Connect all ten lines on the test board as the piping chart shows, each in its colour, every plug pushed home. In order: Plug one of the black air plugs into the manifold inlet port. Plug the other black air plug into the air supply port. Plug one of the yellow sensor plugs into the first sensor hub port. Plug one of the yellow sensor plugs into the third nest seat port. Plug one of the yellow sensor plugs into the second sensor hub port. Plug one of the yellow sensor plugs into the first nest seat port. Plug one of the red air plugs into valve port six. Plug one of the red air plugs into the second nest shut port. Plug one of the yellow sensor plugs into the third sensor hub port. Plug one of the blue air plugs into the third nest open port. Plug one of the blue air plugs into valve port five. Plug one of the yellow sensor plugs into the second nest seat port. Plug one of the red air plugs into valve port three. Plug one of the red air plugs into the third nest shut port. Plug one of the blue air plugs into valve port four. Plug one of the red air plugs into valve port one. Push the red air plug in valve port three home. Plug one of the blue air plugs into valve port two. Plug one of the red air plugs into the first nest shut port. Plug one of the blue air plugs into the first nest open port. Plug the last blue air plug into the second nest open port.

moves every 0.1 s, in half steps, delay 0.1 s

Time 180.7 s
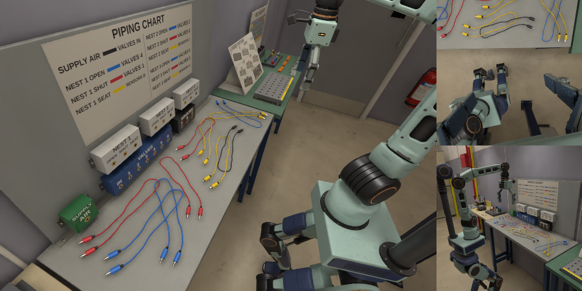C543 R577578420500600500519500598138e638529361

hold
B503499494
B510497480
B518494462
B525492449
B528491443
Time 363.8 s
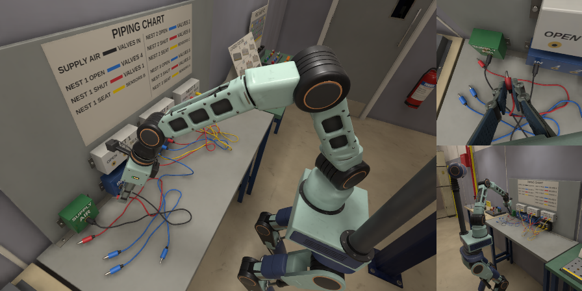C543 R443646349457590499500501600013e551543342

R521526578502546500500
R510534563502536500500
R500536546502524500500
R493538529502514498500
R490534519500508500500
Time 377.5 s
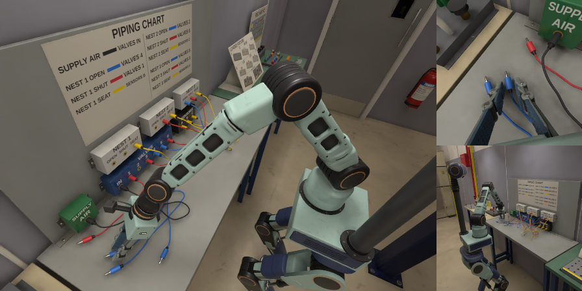C543 R442669315451585478460500592024e540551345

hold
hold
hold
hold
hold
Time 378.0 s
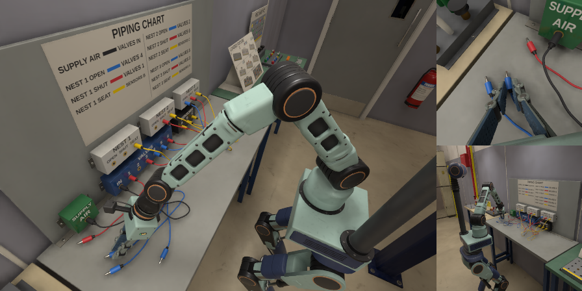C543 R442669315451585478460500592014e540551345

hold
R502486502
R506466505
R511440507
R521424512
R541424530502510500500
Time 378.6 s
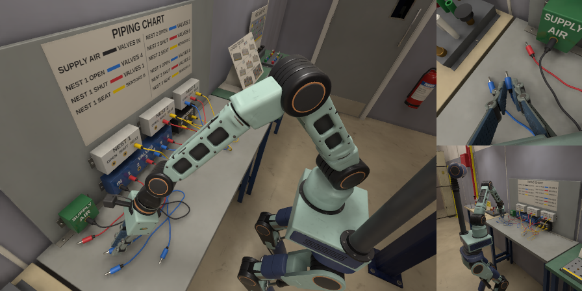C543 R444661315451584478460500592013e545547345

R562430550502520500500
R572436565500528500500
R575442577500534498500
R572450585500538498500
R567458595502542498500
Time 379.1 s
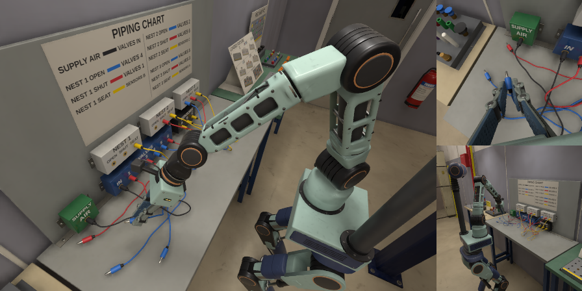C543 R460642330447584488479500598013e569533346

R556472608502544498500
R537490614500546498500
R509516613500544498500e494504483
R482536609502540498500
R457552594504534500500
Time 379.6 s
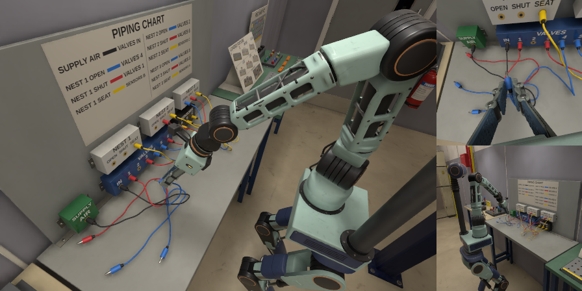C543 R473636355447584507515502599013e582528347

R442562581504528502500
R438564562502520502500
R437562548500514502500
R449550533
R460538520
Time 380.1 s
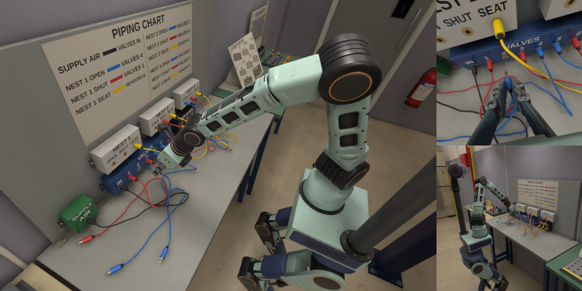C543 R458653378451584522542500591013e558539342

R473524512500500502500
R479518508
R489510505
hold
hold
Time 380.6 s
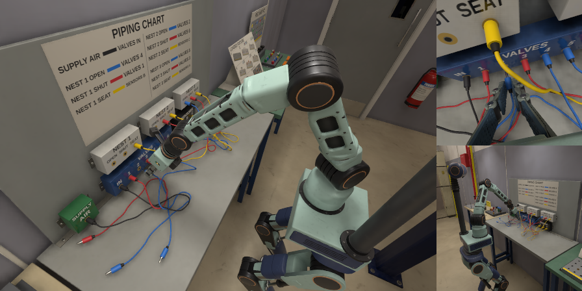C543 R451660382451584522542501591013e549544344

R500500500
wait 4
R498500500
R494500501
R490500503502500498500
R487500505
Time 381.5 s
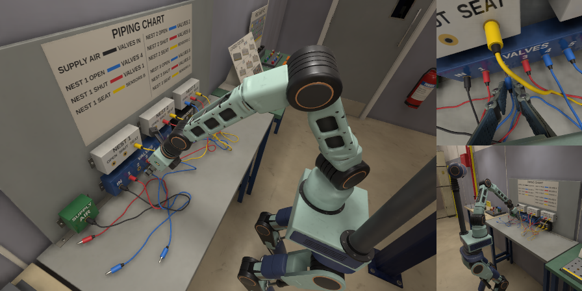C543 R451660382451584522542501591013e548544345

R487500505
R489500505
R489500505
R489498505
R487500505500500502500
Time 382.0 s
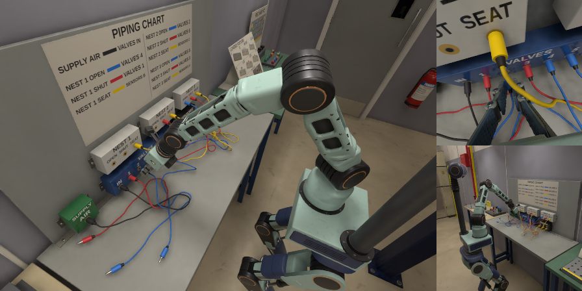C543 R448660384451584523542499591013e546546344

R483498506
R479498510
R477498510
R473500512
R473500512
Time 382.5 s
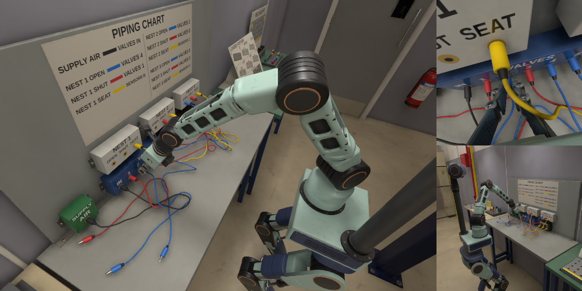C543 R445660385452585523542500591013e544548346

R479498510
hold
R479498508
R487498505
R496498502
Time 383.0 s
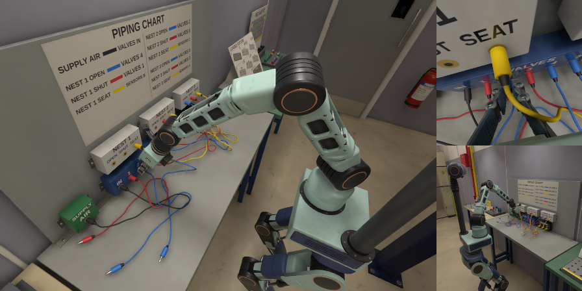C543 R444660385453585522542500591013e543548346

R502498498
R504498498
R506498499
hold
hold
R506498497500500498511
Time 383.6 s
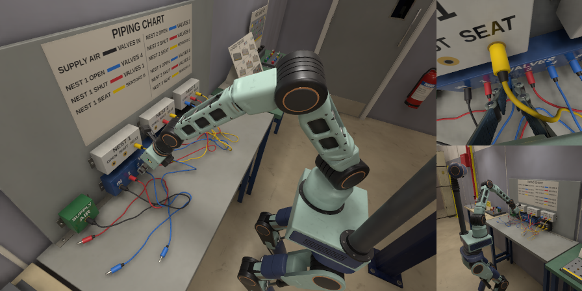C543 R444660385451584523542500591013e544547346

hold
R504498498500500500500
hold
R502492498
R511478495
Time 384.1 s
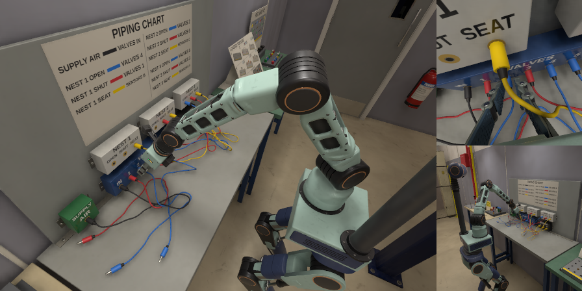C543 R445660385451584523542500591025e545547345

R525460486
R544444476
R562430464
R573424451
R568426436500500500500
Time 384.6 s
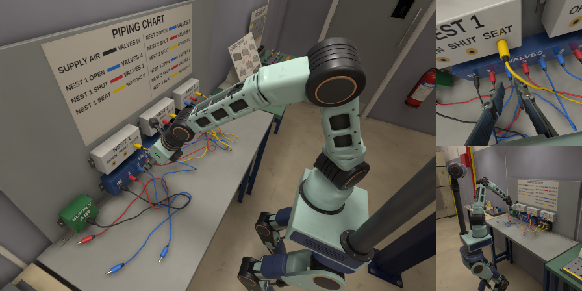C543 R455647379451584523542500591025e558538342

R557432423
R541442407502502500500
R516458395
R487474384502500500500
R459494384502500502500e485532424
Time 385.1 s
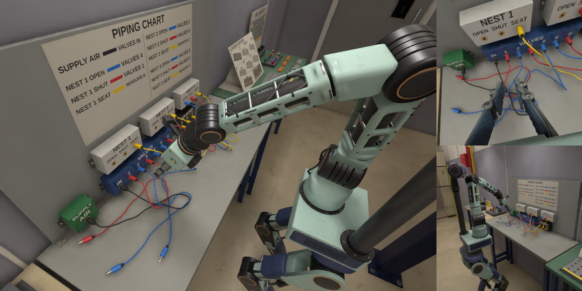C543 R468630357450583523542501591025e581531334

R440514394e460548418
R425528403502500502500
R415536418
R409544425500498504500
R405550437500498504500
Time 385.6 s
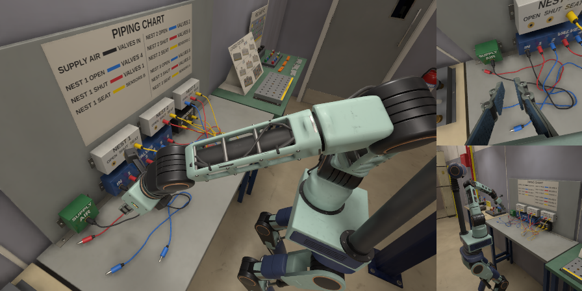C543 R451634328449582525543499590025e568545314

R401556446
R399560458500498504500
R406560475
R421552487
R444538499
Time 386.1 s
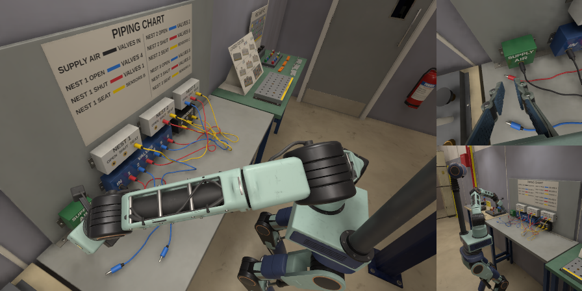C543 R425650315448581526543499590025e545569307

R463522505
R475512508
R485508507
R494504501500500502500
R498500500
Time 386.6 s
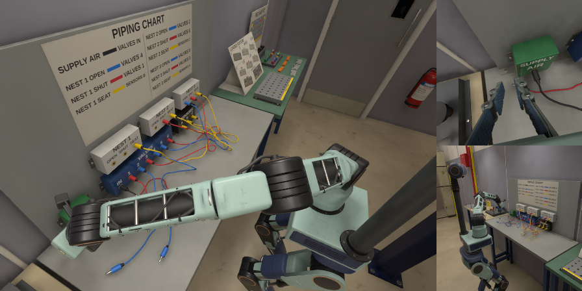C543 R415657316447581525542500591025e536578310

hold
hold
R496506502500500502475
R492514503500500504500
R487526509
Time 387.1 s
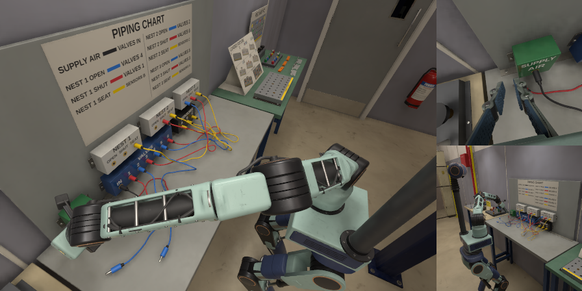C543 R414658316446580525542500591018e536579309

R483534510502500504500
R481538512
R481536510
R483526510500498502500
R487518507
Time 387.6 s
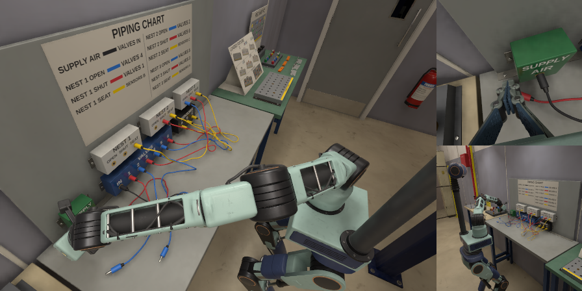C543 R409667319444579526542501591000e532586310

R496510504
R500506500
R511502495
R519500494
R523498494500500498500
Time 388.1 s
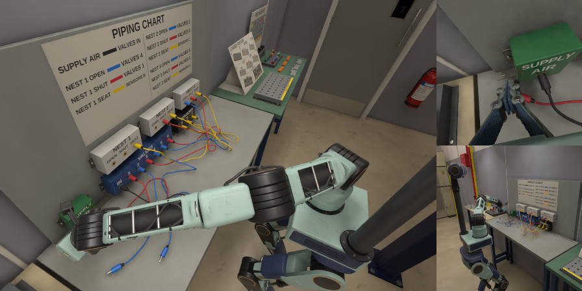C543 R409669319443579525541501591000e532587310

R526500498
R528500503498502496500
R531500509499502494500
R531500507499500494500
R532500503498500496500
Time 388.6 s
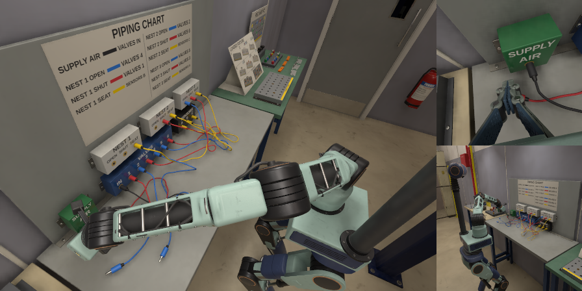C543 R417669320446581525542500591000e536581308

R532498499498500496500
R530500497498500496500
R527500492498500496500
R521502490499500494500
R515500493
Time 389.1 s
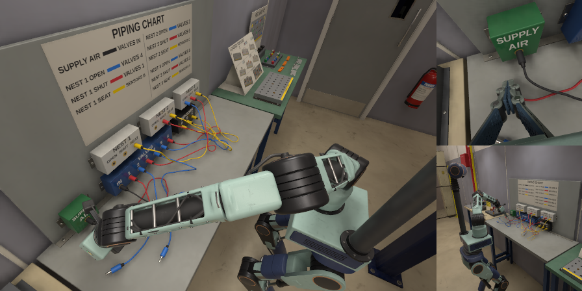C543 R424669319448582523542501591000e541574307

R506498499
R500480500498496496500
R494464503497488494525
R495468506497476494500
R500484502499464494500
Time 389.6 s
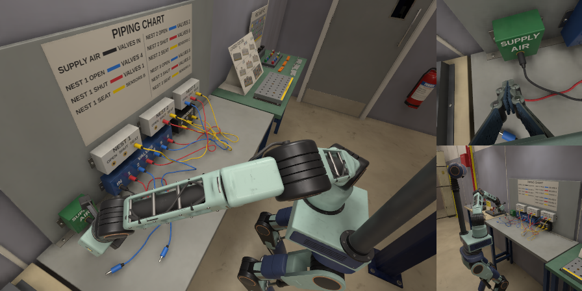C543 R426663318451585518536501593002e541570311

R502488502499444492500
R504486502499428490500
R506484505499422490500e473466616
R506486501501418490500
R506488499501418490500
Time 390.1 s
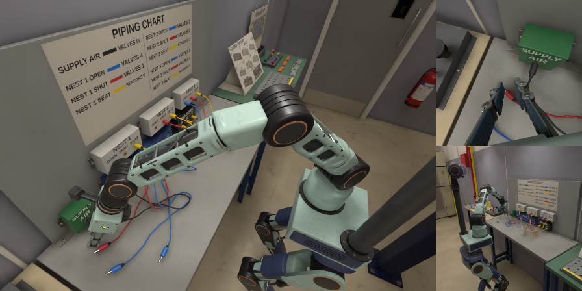C543 R427660319456589490476499597025e536559334

R506490501503418490500
R508490501505420492500
R508492501505424492500
R508494503505436494500
R506498501502452496500
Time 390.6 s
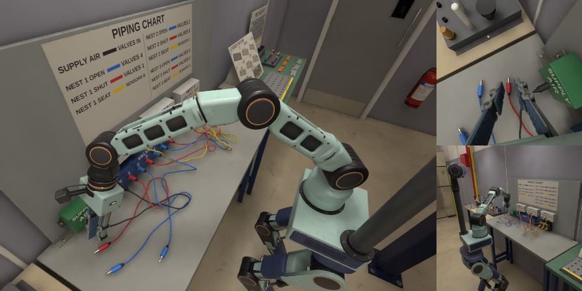C543 R429657319479593470416499555025e527565355

R504498498502468498500
R504500500502478498500
R502500500500488500500
hold
R500500500500500500500
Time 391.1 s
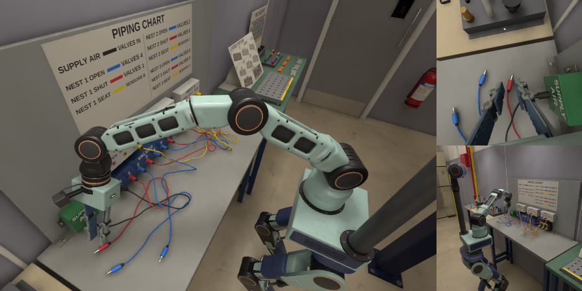C543 R430656320488594467406499534025e523572357

hold
R500500500500502500500
R502502500500512500500
R502504500500522500500
R504504498500524500500
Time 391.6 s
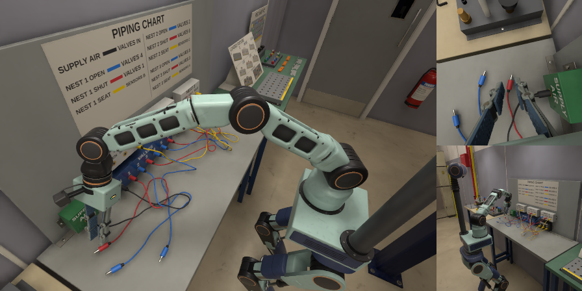C543 R430657320486594468408499539025e524571357

R504506498502524500500
R504506500502526500500
R504506500500526498500
R504514500500524498500
R504526500500524500500
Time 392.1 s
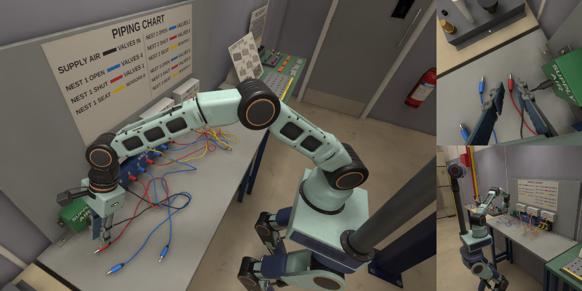C543 R431658319479594473420500560025e527565354

R504532500500528500500
R506534501502530500500
R504532500502520500500
R502526500
R500518502
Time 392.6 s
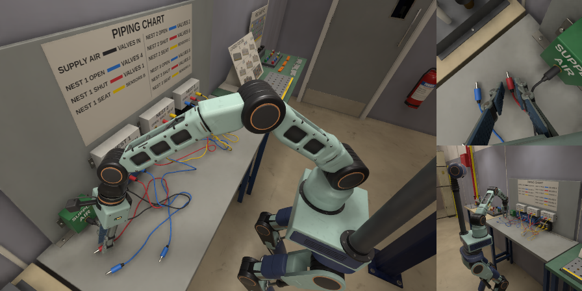C543 R432667319474594478435499576025e529564350

R498510500
R500504500
hold
hold
R500500500500500500475
hold
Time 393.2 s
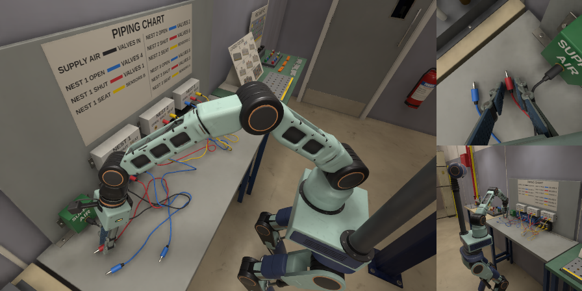C543 R432669319474594478435499576025e528565350

hold
hold
hold
hold
hold
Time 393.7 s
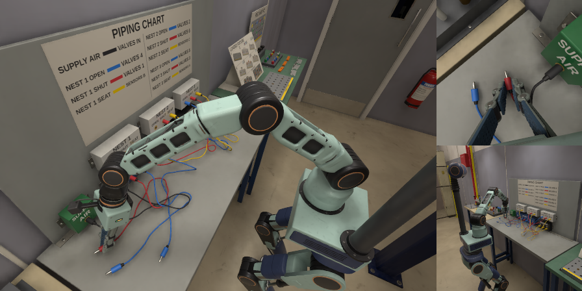C543 R432669319474594478435499576014e528565350

hold
R502486502
R504470504
R507444507
R511428511500502500500
R516424524500510500500
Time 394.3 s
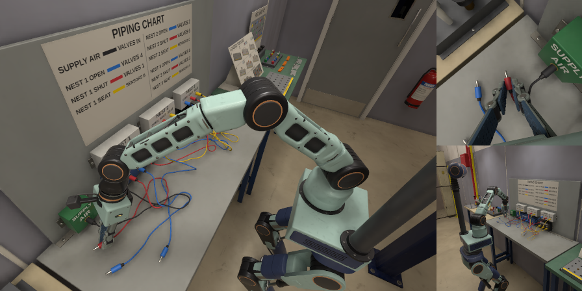C543 R433663320473594478435499576014e530561351

R519432538500522498500
R523436554500538498500
R530440569500552500500e557446487
R533444581500560500500
R532452583500562498500
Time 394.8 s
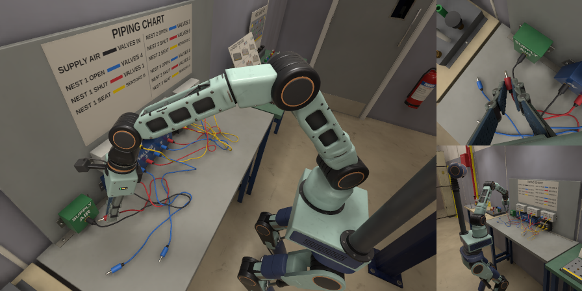C543 R439644333468594486459500591014e543547351

R532458589502564498500
R530460591502564500500
R526466589502560500500
R518474582502552498500
R510484569502540498500
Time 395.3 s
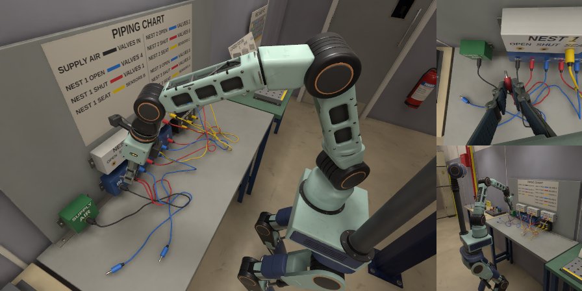C543 R448632357465594506517500599014e555539349

R503492555500530500500
R494500542502520500500
R489504533502512500500
R488506519500506500500
R489506511500502500500
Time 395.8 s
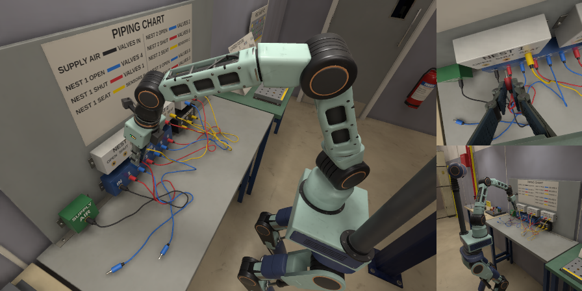C543 R448630371468594515542500591014e554540349

R493504505
hold
R500500500
hold
hold
R494500503
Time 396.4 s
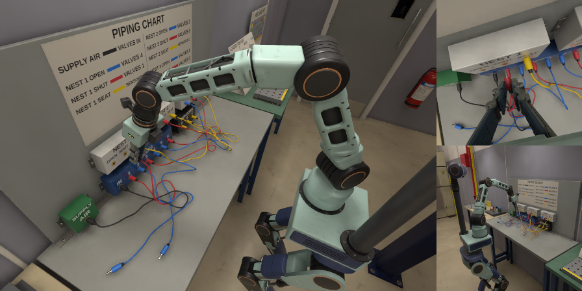C543 R446631372468594515543500590014e552541349

R487502509
R485502509498498500500
R487500505
R491498505500500502500
R491500505
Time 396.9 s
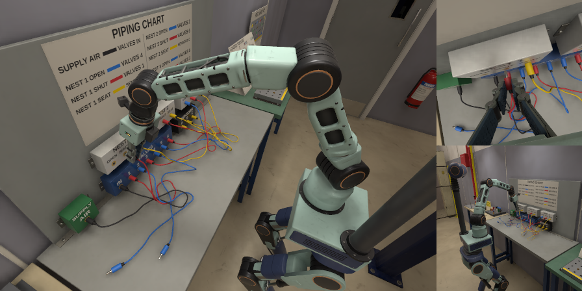C543 R444631374469594514542500591014e549543350

R489500505
R486498505
R481498506
R479498508
R477498508
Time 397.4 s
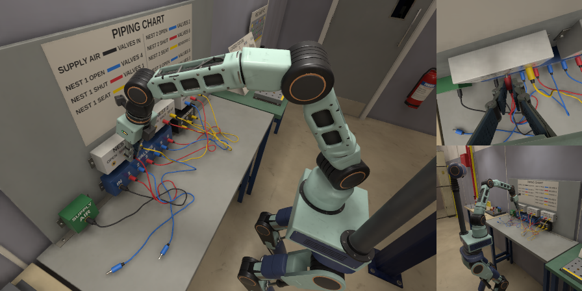C543 R442631375469594514543500590014e547545351

R473498510
R473498510
R479498508
hold
hold
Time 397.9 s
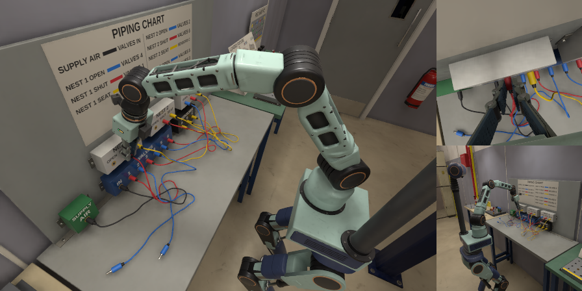C543 R439631376470595514543500590014e544547352

R488498503
R498498500
R502498496
R506498497
hold
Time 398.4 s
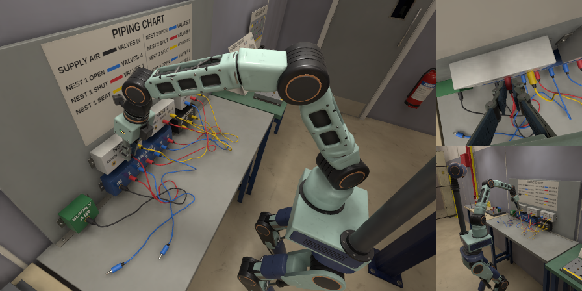C543 R439631376468594515543501590014e546545351

hold
R506498497500500498511
hold
hold
R500500500
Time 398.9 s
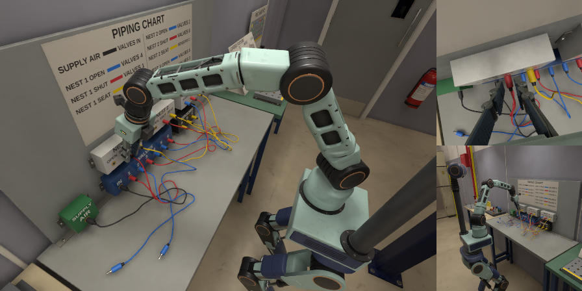C543 R440631376468594515542500591025e547545351

R500498500
R506486497
R515472493
R532462483500498500500
R547462470500492500500
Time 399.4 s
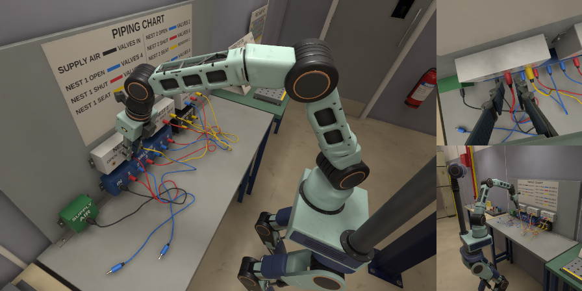C543 R443627375468594515542500591025e549543351

R556474455500478500500
R559490445500464500500
R559506431500450502500
R557518423500440502500
R551528422500436502500
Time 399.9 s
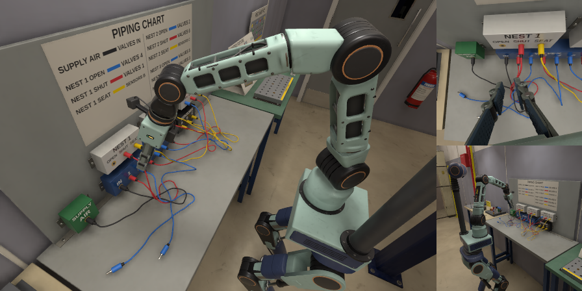C543 R458624359463593504510500599025e566533352

R543536424500434502500
R539542423498430502500
R535544425498430504500
R533550427498430504500e484506504
R531556427498432502500
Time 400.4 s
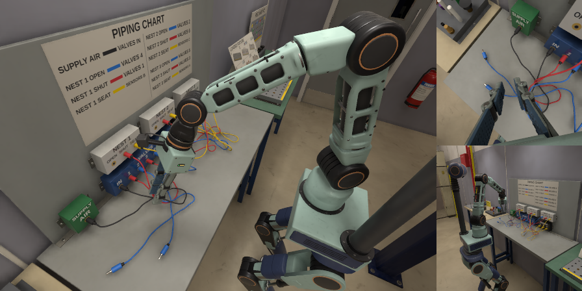C543 R469633340464592482454499589025e572530356

R526558434496438502500
R521558446496446502500
R516550459498460500500
R511542471498472500500
R508534481498482500500
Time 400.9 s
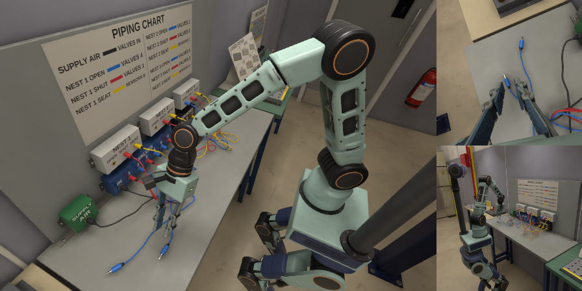C543 R475649323478591464414500551025e562534357

R505530488500490500500
R503524492
R500518496500498500500
R500510500
hold
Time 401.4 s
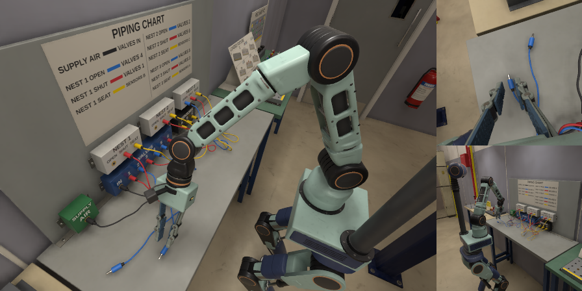C543 R476656320481591462410500544025e557537358

R500500500
hold
R500502500
R500518500500498500500
R498536498500494500500
R498542498
